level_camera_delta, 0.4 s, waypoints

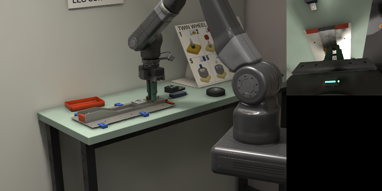R 12 496 1768, 0 100 0, 56 0 -83, 11. Camera 535, -1 27 96, 100 5 0

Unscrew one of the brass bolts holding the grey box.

R501501500500397500489
